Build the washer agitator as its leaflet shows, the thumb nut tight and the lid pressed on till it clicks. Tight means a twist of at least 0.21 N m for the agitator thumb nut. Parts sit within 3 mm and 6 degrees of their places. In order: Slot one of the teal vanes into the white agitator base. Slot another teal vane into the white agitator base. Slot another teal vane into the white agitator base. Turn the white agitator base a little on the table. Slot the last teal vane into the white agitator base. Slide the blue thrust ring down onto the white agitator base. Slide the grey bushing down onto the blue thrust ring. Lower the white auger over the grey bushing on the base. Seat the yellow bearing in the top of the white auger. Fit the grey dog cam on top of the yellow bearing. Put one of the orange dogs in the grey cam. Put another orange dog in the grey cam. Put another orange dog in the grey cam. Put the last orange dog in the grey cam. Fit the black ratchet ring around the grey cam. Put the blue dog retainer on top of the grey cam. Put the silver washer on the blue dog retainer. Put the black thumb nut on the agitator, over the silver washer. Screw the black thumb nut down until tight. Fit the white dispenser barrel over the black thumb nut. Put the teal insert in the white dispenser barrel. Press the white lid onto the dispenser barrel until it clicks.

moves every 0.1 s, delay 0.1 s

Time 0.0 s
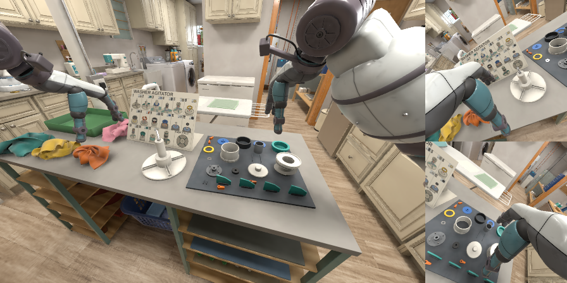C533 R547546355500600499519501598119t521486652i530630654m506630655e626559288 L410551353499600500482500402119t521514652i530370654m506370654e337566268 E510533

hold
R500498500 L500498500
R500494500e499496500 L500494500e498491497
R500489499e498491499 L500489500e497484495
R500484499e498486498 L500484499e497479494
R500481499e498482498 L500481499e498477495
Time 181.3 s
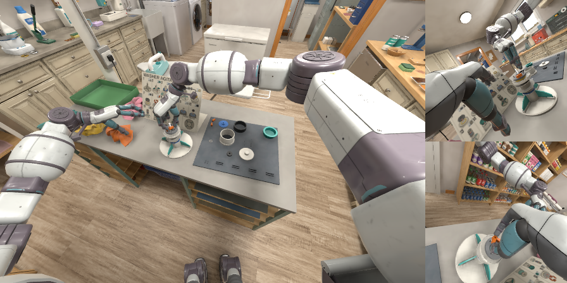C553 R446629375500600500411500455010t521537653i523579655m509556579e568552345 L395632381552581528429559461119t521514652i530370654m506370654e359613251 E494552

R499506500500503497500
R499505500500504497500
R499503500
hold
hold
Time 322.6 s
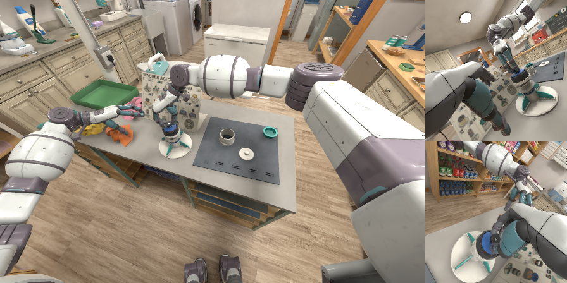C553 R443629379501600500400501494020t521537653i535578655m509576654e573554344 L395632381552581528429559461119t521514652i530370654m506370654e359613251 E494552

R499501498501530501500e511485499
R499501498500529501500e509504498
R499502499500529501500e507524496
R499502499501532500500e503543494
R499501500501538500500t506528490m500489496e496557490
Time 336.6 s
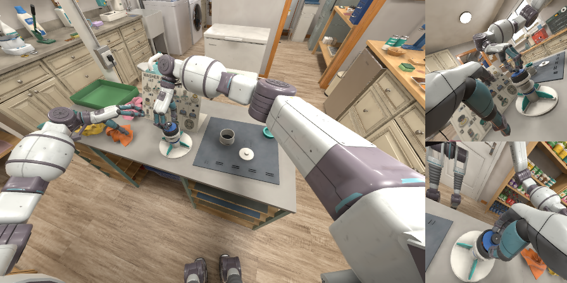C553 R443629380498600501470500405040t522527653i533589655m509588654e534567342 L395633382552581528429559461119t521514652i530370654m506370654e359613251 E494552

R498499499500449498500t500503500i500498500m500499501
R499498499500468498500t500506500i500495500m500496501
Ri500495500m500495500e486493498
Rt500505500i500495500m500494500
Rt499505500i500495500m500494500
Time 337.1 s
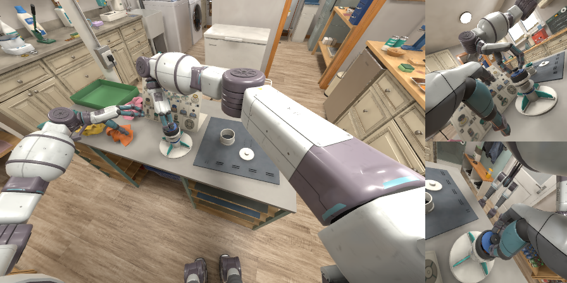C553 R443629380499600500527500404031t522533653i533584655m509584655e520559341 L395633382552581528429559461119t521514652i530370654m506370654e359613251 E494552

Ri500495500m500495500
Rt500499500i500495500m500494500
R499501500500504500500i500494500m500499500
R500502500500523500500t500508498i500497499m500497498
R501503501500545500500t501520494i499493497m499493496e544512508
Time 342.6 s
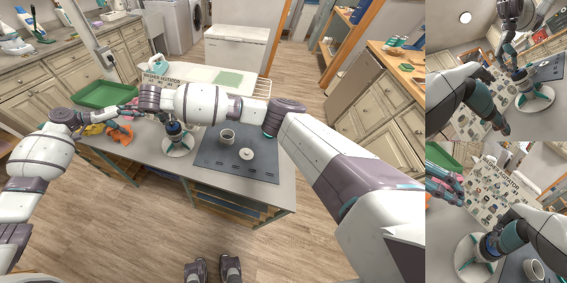C553 R443630380499600501510499599000t532552649i532567652m508578655e557584339 L395633382552581528429559461119t521514652i530370654m506370654e359613251 E494552

Ri499492498
Rt495514494m500492497
Rt495514494i499490497
Rt495515494i499489496m500492497
hold
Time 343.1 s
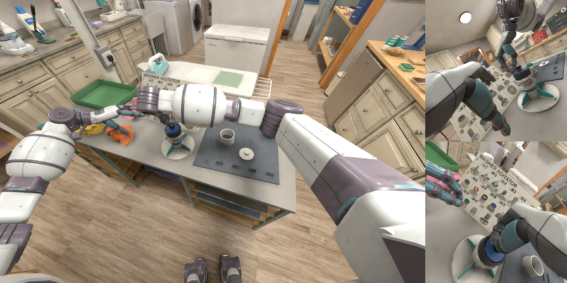C553 R443630380500600501510499599000t530555649i533570653m508567652e556584339 L395633382552581528429559461119t521514652i530370654m506370654e359613251 E494552

Ri498488496
Rt495516493m499491496
R500500498499500500500
Rt496516493
R498500498t495511496i499490497m500495498
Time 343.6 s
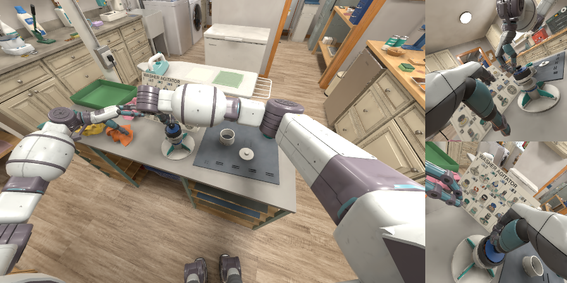C553 R443630380500600500511500599000t530556649i533570654m508566652e556584339 L395633382552581528429559461119t521514652i530370654m506370654e359613251 E494552

R496499498t493499500i500495498m501501500
R495498498t492486503i501504500m501509502
R494498498t492488503i500501500m501506502
R495497499t493485503i500504500m500508502
R496496499t494489502m500503501
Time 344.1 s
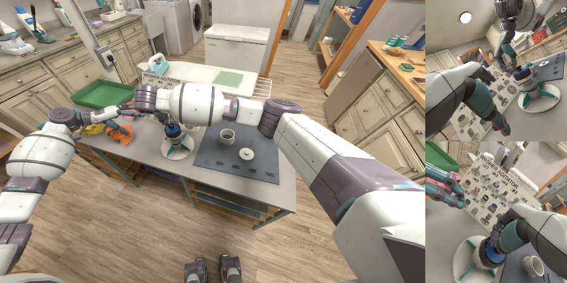C553 R441630380500600500511500599005t524547652i533573654m509572654e554584339 L395633382552581528429559461119t521514652i530370654m506370654e359613251 E494552

R498493500t495488501i500505500m500505500e497493503
R499491500t496492501i500502501m500501500
R500490500t497491500i500504500m500504500
R500490499t500498500i500502500m500502500
R500490500500496500500t502499500i500505500m500505500
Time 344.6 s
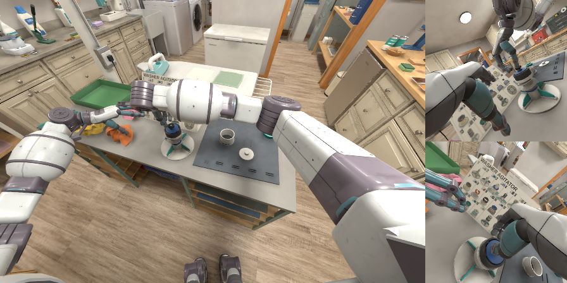C553 R440626380500600500510500599024t519533653i533577654m509578654e553581340 L395633382552581528429559461119t521514652i530370654m506370654e359613251 E494552

R501492500500492500500t502503500i500503500m500502500
R503495499500483500500t502499500i500505500m500505500
R505498498500473500500t501501500i500501500m500501500e531492501
R507499497500465500500t501497500i500504500m500504500e540490500
R507499497500460500500t500499500i500501500m500501500e543491499
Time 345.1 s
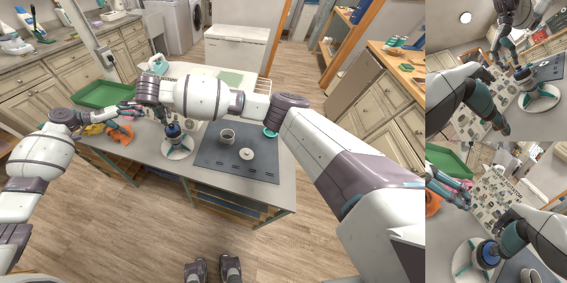C553 R442623379501600500480500598029t521533653i533583654m509582654e565577341 L395633382552581528429559461119t521514652i530370654m506370654e359613251 E494552

R507500496499458501500t500496500i500504500m500504500e541491497
R507500496499457501500t500499500i500501500m500501500e536491497
R507499497499458501500t500496500i500504500m500504500e530489497
R507501497499459501500t500499500i500500501m500501500e522486499
R506500498499462502500t500496500i500503500m500504500e514484501
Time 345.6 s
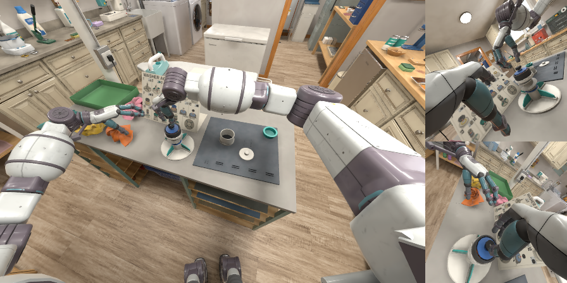C553 R445623377502600501418501557036t521530653i533587654m509587654e580570340 L395633381552581528429559461119t521514652i530370654m506370654e359613251 E494552

R506500499499466501500t500496500i500503500m500503500
R504506499499476501500
R502512499498487501500
R501516499498495500500
R500514500
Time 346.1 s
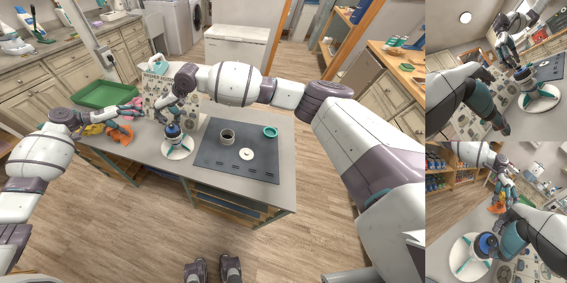C553 R447626376500600500401500517044t521526653i533590655m509590654e582570339 L395632381552581528429559461119t521514652i530370654m506370654e359613250 E494552

R500509500
hold
hold
hold
hold
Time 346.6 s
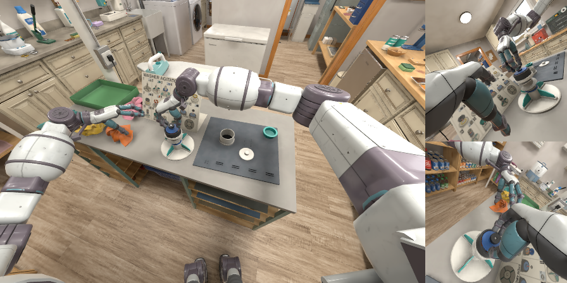C553 R447629376500600500401500517044t521526653i533590655m509590654e581572339 L395632382552581528429559461119t521514652i530370654m506370654e359613251 E494552

R498500500t500502500i500498500m500498500
R496500499t501506499
Rt500503500i500499500m500499500
Rt500505500i500497500m500497500
Ri500495500m500495500
Rt500504500
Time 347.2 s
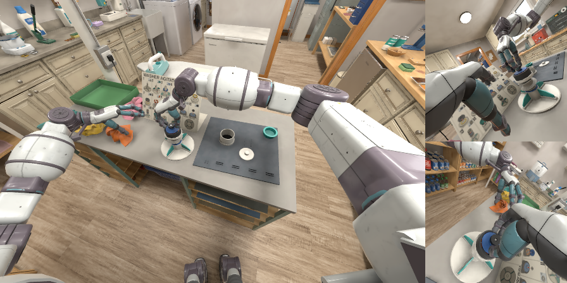C553 R446629376500600500401500517036t521531653i533587655m509587654e581572339 L395632381552581528429559461119t521514652i530370654m506370654e359613251 E494552

Rt500504500i500495500m500495500
Rt500504500i500495500m500495500
Rt500504500i500495500
Rt500499500i500495500m500495500
Rt500502500i500499500m500499500
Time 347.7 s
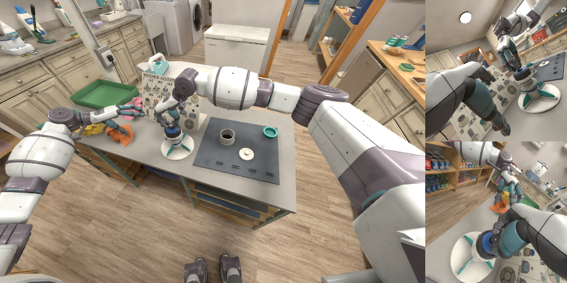C553 R446629376500600500401500517025t522535654i534580655m509580655e581572339 L395632382552581528429559461119t521514652i530370654m506370654e359613251 E494552

Rt501513497i499494498m500495498
Rt502525493i499490497m499491496
Rt503530490i498487496m499488495
R500501500500503500500t503528490i498487496m499488495
R499502500500509501500t503528490i498485495m499486494
R499503500500518500500e504498499
